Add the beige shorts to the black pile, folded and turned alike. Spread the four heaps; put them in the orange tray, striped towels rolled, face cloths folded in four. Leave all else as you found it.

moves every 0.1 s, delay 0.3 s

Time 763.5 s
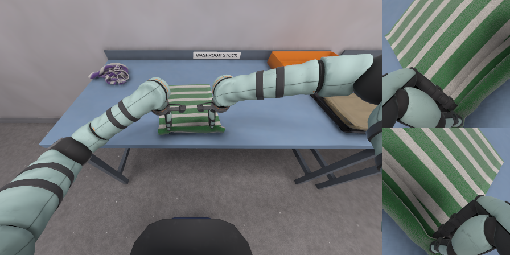C553 R521610335502593463494537593000t514529605i518541605m504539605e582531296 L475610332502593462506462408001t512472605i518459605m504458605e415583289 E500540

R499504507484500499500 L499504507485500499500e520495508
R499505507485500499500 L499505507485500499500
R500506506486500499500 L499505506486500499500
R500503503491499499500 L500502503492500500500
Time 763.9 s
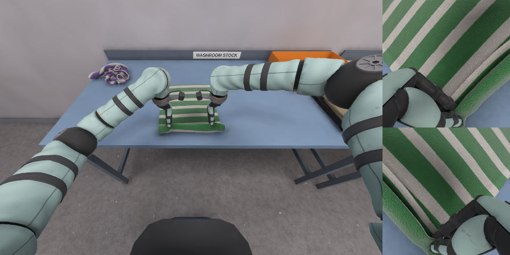C553 R521611339504580441495560580000t514529605i518541605m504539605e575537299 L475611336504580441505440420001t512472605i518459605m504459605e421578293 E500540

hold
L500498498500500500500
hold
hold
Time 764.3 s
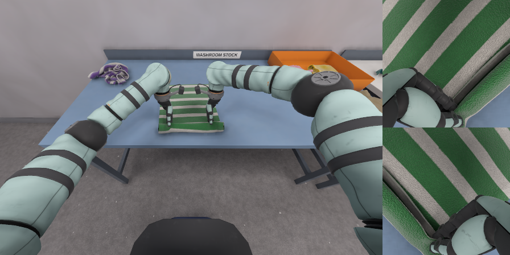C553 R521613341505567426495575566000t514529605i518541605m504539605e565544301 L475613338505567426505426433001t513472606i518459605m504459605e428575295 E500540

hold
hold
hold
hold
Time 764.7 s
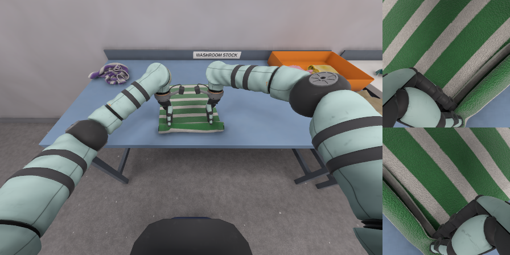C553 R521613341505567426495575567000t514529605i518541605m504539605e564544302 L475613338505567426505426433001t513472606i518459605m504459605e429575296 E500540

R501499499
L500499499
hold
R500498498
Li499505498m500493500
Li499491502m500490500
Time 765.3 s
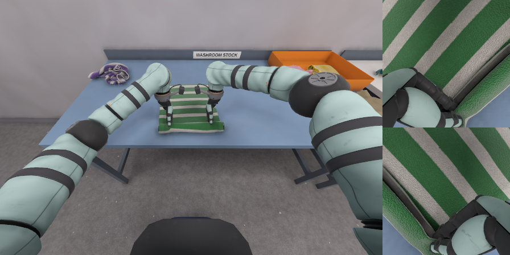C553 R521613341505567426495574567000t514529605i518541605m504539605e564545302 L475613338505567426505426433001t513472606i518459605m504459605e429575296 E500540

Lm500490500
Li500491501m500489500
Li501491500
Li501491499
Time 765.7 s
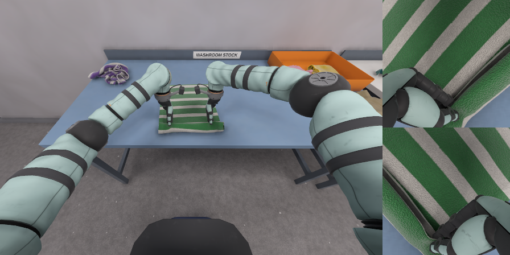C553 R521613341505567426495574567000t514529605i518541605m504539605e564544302 L475613338505567426505426433000t512460602i517447608m504447606e429575296 E500540

Lm500501499
Li499501499
L499500499i499505499
Li499507499
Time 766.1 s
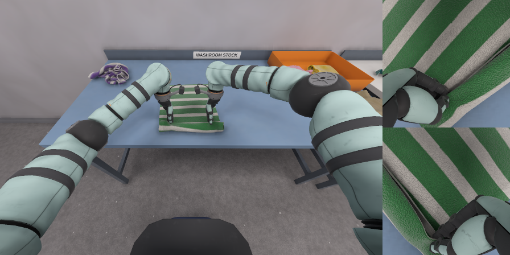C553 R521613341505567426495574567000t514529605i518541605m504539605e564545302 L475613338505567426504426433000t515442592i519431608m503436606e429575296 E500540

Li499508498
Li499509498
hold
Ri498486493m500500498
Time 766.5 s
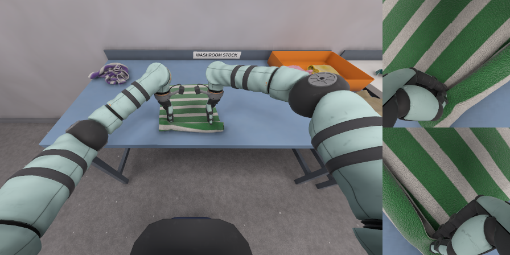C553 R521613341505567426495574567000t514529605i518541605m504539605e564545302 L475613338505567426504426433000t517439590i519430607m503436606e429575296 E500540

Ri499509502m500510501 Li498509500
Ri499509502m500510500
Ri499509501m500510499
Ri500509500m500510498
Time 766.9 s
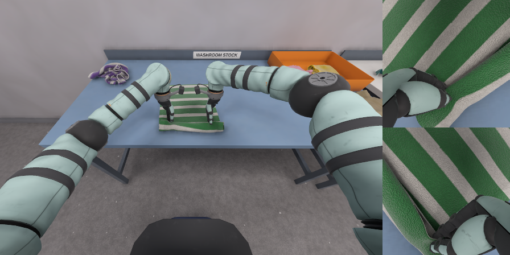C553 R521613341505567426495574567000t514531605i518542606m504541605e564545302 L475613338505567426504426433000t518438588i520430605m503437606e429575296 E500540

Ri500509499
Ri500505499
Ri500500499
Ri499496499
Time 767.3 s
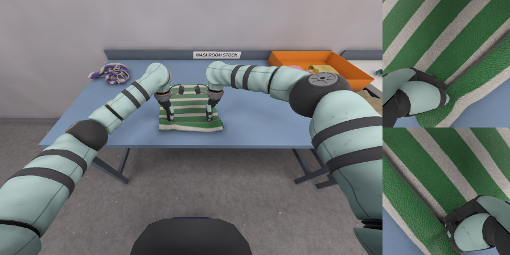C553 R521613341505567426495574567000t516561590i518565608m503557605e564545302 L475613338505567426504426433000t519438588i519429606m503437606e429575296 E500540

Ri499494499
Ri499492498
hold
hold
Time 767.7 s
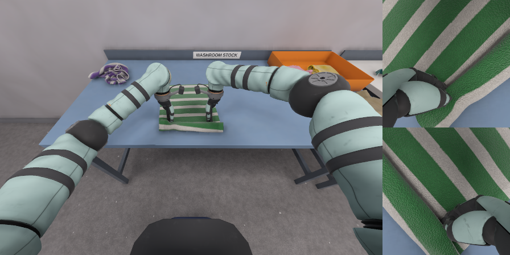C553 R521613341505567426495574567000t518564587i518569607m503561605e564545302 L475613338505567426504426433000t519438588i519429606m503437606e429575296 E500540

R501498495505501500500t500506494 L499499495504500500500
R502498492509501500500 L499498492509500501500
R503497490510500501500 L499498490510500501500
R503498490510500501500 L498499490510500501500
R502498490510500501500e513488496 L498498491510500501500
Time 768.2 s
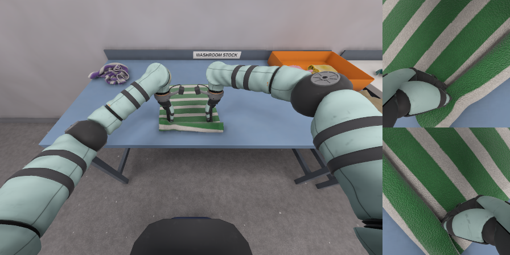C553 R521613341505569428496572569000t519564586i518567605m503561605e566543301 L475613338505569428504427431000t519438588i519429606m503437606e427575295 E500540

R502498490510500501500 L499498491509500501500
R503498490510500501500 L499498490509500500500
R502498491510500501500 L499499491510500500500e493513491
R501501495511500500500 L499501495511499501500
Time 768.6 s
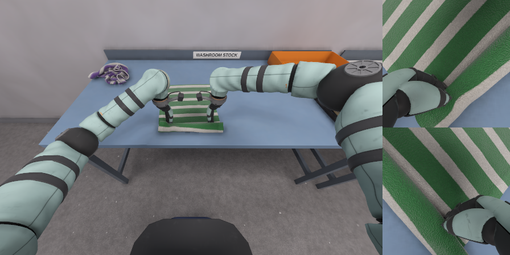C553 R522613337504580440495561579000t519564586i518567605m503561605e575537299 L474613334504580440505440420000t519437588i519429606m503437606e420579292 E500540

R500503499512500500500 L500503498511500501500
R500504500512500501500 L500504500512500501500
R500505500512500501500 L500504500512500501500
R501505500512500501500 L500504500512500501500
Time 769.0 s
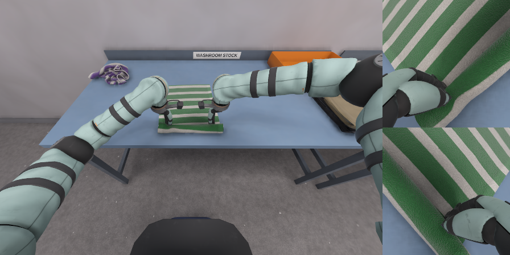C553 R523614335503588453494547588000t519564586i518567605m503561605e580533297 L474614332503588453506453412000t519437587i519428606m503437606e416584289 E500540

R501505500512500501500 L500505500512500501500
R500505500512500501500 L500506500512500501500
R500506501511500501500 L499506500511500501500
R500505501507500500500i500495500 L499505501506500501500
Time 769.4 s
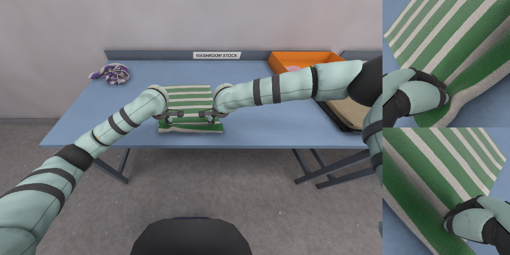C553 R523617336502596471494529595000t519564586i518567605m503560605e583532296 L474616333502596471506471405000t519437587i519429606m503437606e414589285 E500540

L500504501e502507497
L500503500500500500500e502505498
hold
hold
